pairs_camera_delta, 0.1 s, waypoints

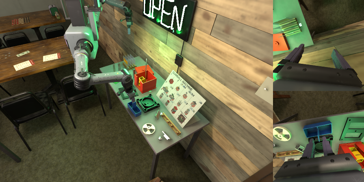R -35 72 1316, 17 63 76, -52 -60 61, 28. L -88 -708 1877, 0 72 70, -5 -70 72, 94. Base. Camera 1854, 0 -72 -70

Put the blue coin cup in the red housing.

R: position x=+7 y=+21 z=+25 | L: position x=+0 y=+0 z=+0 | base forward=+0 left=+0 turn_left=+0.0
